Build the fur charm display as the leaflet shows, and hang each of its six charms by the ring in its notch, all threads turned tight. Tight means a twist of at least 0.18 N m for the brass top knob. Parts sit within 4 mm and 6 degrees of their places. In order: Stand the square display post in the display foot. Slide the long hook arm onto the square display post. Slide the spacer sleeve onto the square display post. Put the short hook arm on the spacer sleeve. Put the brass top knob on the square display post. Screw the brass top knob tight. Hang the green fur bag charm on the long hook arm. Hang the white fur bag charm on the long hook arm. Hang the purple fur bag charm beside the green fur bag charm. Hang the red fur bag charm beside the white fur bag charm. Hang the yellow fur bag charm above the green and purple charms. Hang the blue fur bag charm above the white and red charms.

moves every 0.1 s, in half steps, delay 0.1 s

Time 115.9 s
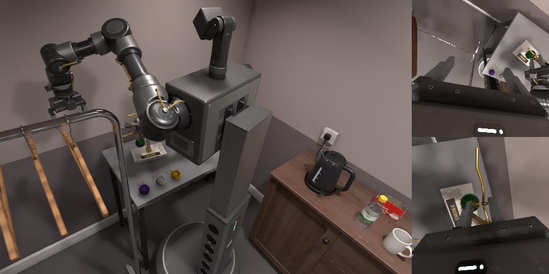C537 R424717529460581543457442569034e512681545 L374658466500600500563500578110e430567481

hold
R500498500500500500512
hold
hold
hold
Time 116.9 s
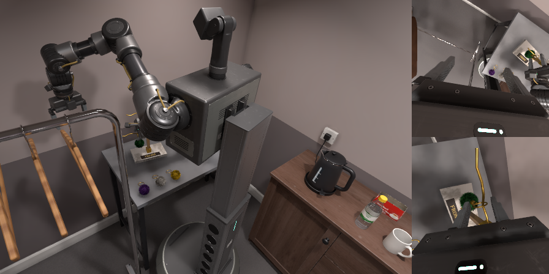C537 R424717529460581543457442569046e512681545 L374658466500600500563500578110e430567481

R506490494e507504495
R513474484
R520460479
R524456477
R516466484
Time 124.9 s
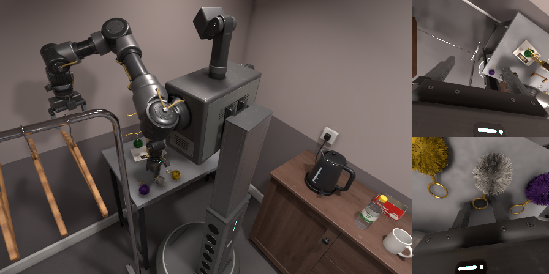C537 R456757487497600493463492407044e485658539 L374658466500600500563500578110e430567481

R500500500500500500497
hold
R500500500500500500497
hold
R500500500500500500497
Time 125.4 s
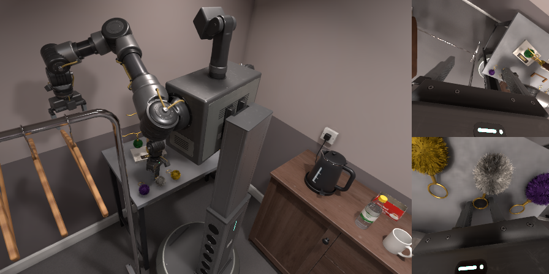C537 R456757487497600493463492407036e485658539 L374658466500600500563500578110e430567481

hold
hold
R500498500
R500484500e492486507
R500464500
R500440500
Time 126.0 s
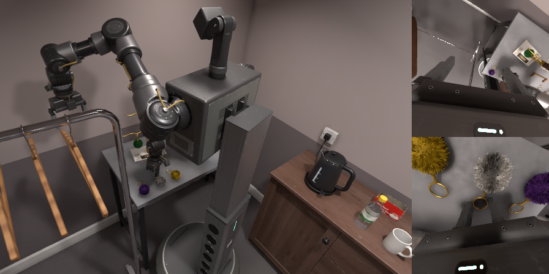C537 R456754487497600493463492407035e483656540 L374658466500600500563500578110e430567481

R500420500
R500406500
R503400504500496500500
R507402524502482501500e481426535
R516410550506468501500e481404547
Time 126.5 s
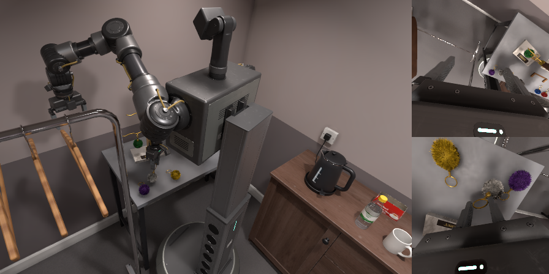C537 R457734488497600492465492407035e480646545 L374658466500600500563500578110e430567481

R528424577510460503500e493404558
R539436592512460502500e505408562
R545448600516460504500e510410556
R549454602520462504500e513416551
R552458604523464504500
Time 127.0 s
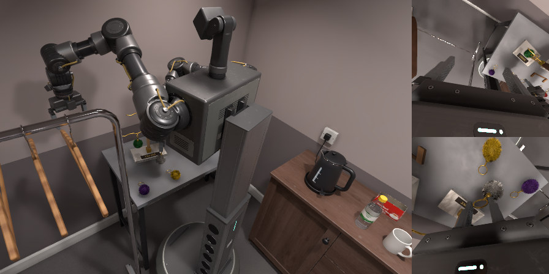C537 R465718508494600502497501400035e479624559 L374658466500600500563500578110e430567481

R552462601526468503500e513432530
R552468601530470503500e503434515
R549472602533472502500e498442504
R544478599535474503500e495464497
R536486597537476504500e483470477
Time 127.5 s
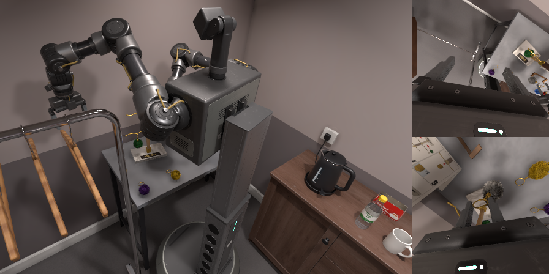C537 R477709533488597523522525406035e482608566 L374658466500600500563500578110e430567481

R520502593538480502500e475490466
R503512591539482503500e472514464
R488524568535486503500e469530453
R479526548528490504500e468526442
R477518526521494503500e471522450
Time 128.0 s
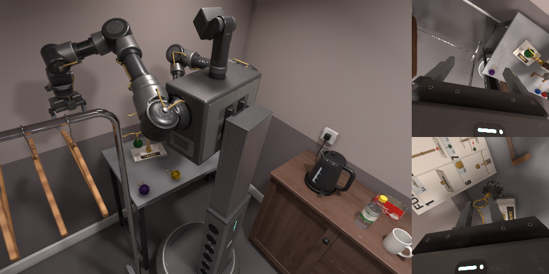C537 R480711554480585548535552423035e478607559 L374658466500600500563500578110e430567481

R485512510512496502500e486522472
R496508503506498501500e495520488
hold
R500500500
hold
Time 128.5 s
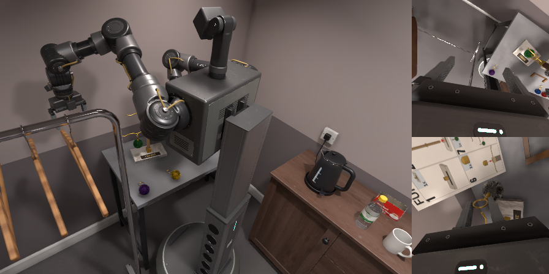C537 R477714557477581555536559428035e474611553 L374658466500600500563500578110e430567481

hold
hold
R488502493498494504495
R474504486496490507500
R456504476496490507495
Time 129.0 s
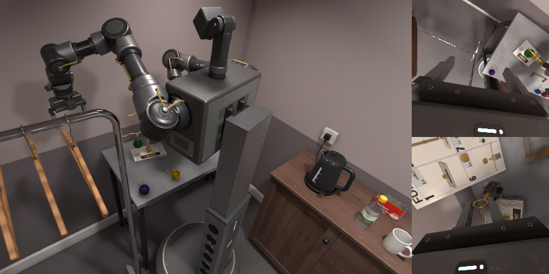C537 R475714555474581553538559428035e474611553 L374658466500600500563500578110e430567481

R442502468
R431500464499498502504
R430500462
R433500463
R440502467
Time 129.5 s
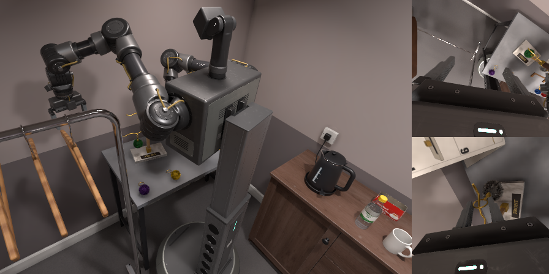C537 R460714548471581551538559429034e472610549 L374658466500600500563500578110e430567481

R452508476
R467514482
R482514490e503524506
R494510494e507526515
R498506499e506516515
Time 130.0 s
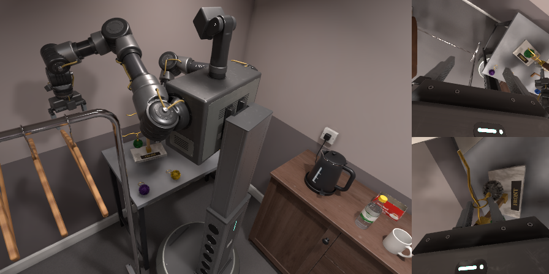C537 R451717543471581551538559429034e471614546 L374658466500600500563500578110e430567481

Re500504500
hold
hold
hold
R500500500500500500512
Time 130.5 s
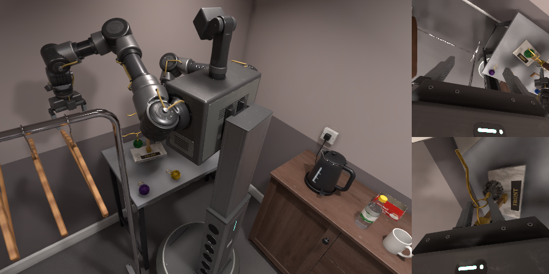C537 R451717543471581551538559429034e471615546 L374658466500600500563500578110e430567481

hold
hold
hold
R506484489
R517458473
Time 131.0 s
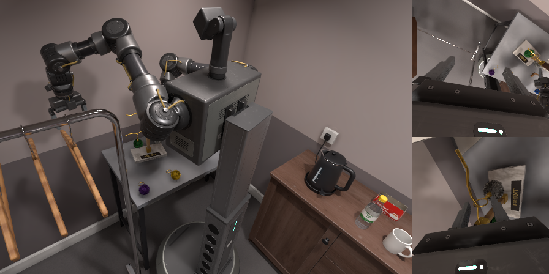C537 R451717543471581551538559429046e471615546 L374658466500600500563500578110e430567481

R521442461493504501500e488446484
R521448461481510501500e496434498
R518462459471518502500e508436518
R515474460465522501500e516454534
R512482457463524500500e522470546
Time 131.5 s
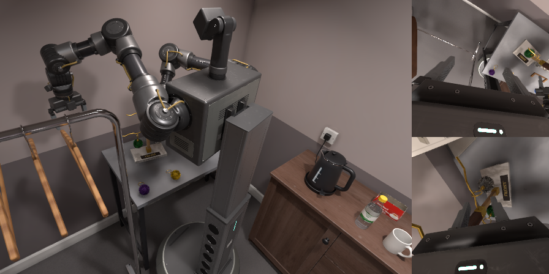C537 R456705532474588540530547417046e471601547 L374658466500600500563500578110e430567481

R510490453464526499500
R508500448465526497500
R504506443467526498500e519526540
R501514444467528498500
R499522444468528496500
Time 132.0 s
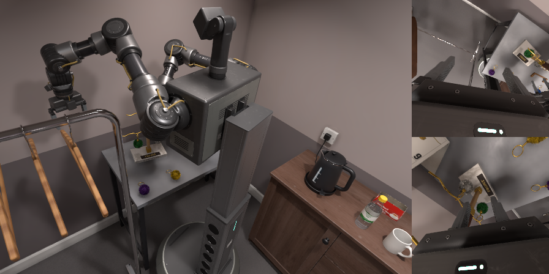C537 R458705519482597518509519402046e476603556 L374658466500600500563500578110e430566481

R493530446468530496500
R489536446469530494500
R485542444472532494500
R481546444474532493500
R476550439477534492500
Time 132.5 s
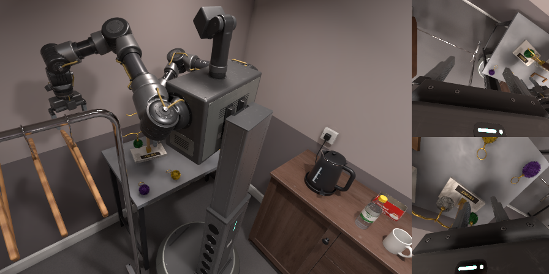C537 R455714507488599498486497401046e478613559 L374658466500600500563500578110e430567481

R472554434480536491500
R467558427485538490500
R463562418491540491500
R465558419498536492500
R470550426504532493500
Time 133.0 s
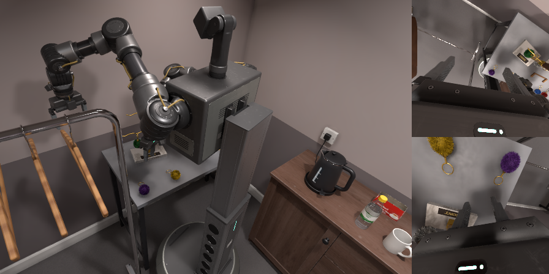C537 R447728490494599488454487412046e475629549 L374658466500600500563500578110e430567481

R477536446508524498500
R486524467507514499500
R494512485504506500500
R497504496
hold
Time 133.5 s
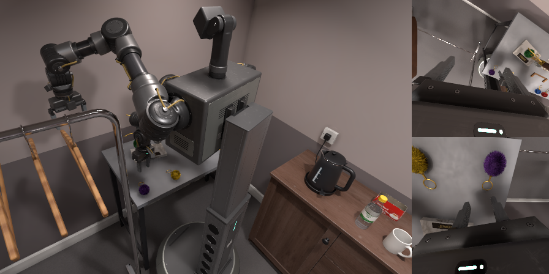C537 R443735480496600493442492419046e472637532 L374658466500600500563500578110e430567481

R500500500
hold
B500500501
B500500510
B500500522
L499500497 B500500530
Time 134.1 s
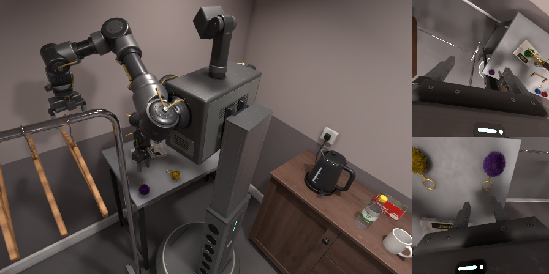C537 R442735479496600493442492419046e471637531 L374658465500600500562500578110e430567480

B500500525
hold
hold
L504498509
hold
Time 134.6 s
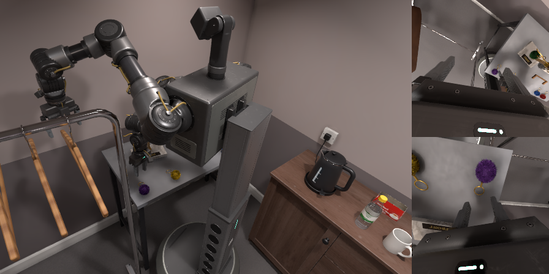C537 R440735473496600493448492415046e466637527 L372659453500600500557500582110e428567473

hold
hold
hold
hold
hold
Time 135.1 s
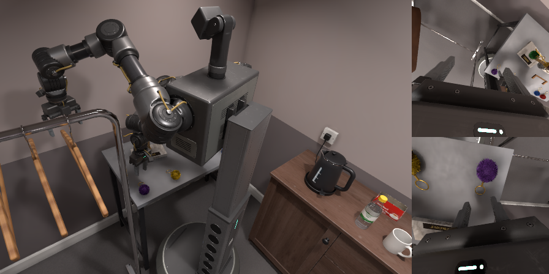C537 R440735473496600493448492415046e466637527 L373658455500600500557500582110e428567474

hold
hold
R499522497e509524496
R497548496e517548489
R497574496e525566479
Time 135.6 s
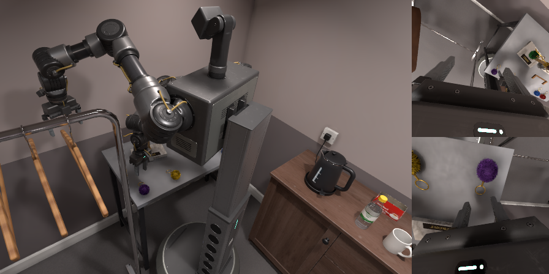C537 R440736473496600493448492415046e466638527 L373658455500600500557500582110e428567474

R497582496e529570472
R499574497e527560471
R499554497e521546478
R497536496e516532484
R499526497e513526489
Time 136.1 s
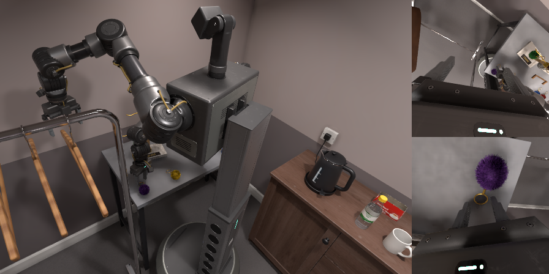C537 R440754473496600493447492415046e473655520 L373658455500600500557500582110e428567474

R501516498
R500510500
hold
hold
hold
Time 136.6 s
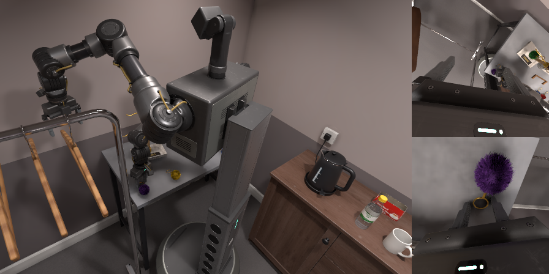C537 R440757472496600493448492415046e474657519 L373658455500600500557500582110e428567474

hold
R499500497500502500497
R498500499500502500496e504508500
hold
R502500501
R502500501500500500497
hold
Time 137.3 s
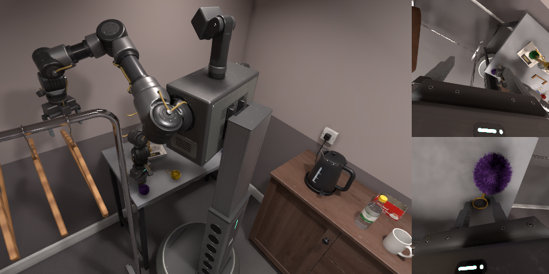C537 R440757472496600493447492416042e475658519 L373658455500600500557500582110e428567474

R500500500500500500497
hold
R500498500500500500497
hold
R500496500
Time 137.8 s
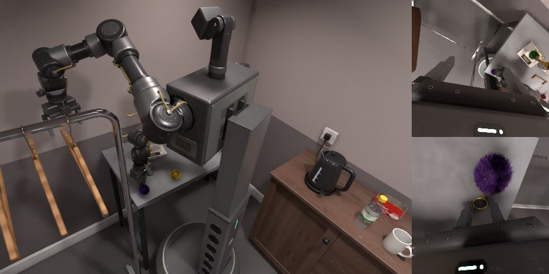C537 R440757472496600493447492416035e475658519 L373658455500600500557500582110e428567474

R500484500
R500466500
R500442500
R500424500
R500408500
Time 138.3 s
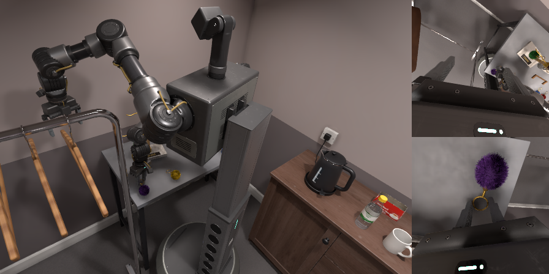C537 R440751472496600493447492416035e473655522 L373658455500600500557500582110e428567474

R499406502499498502500
R497420505500488509500
R493438512500476516500
R489450519502468522500
R485452528503466524500
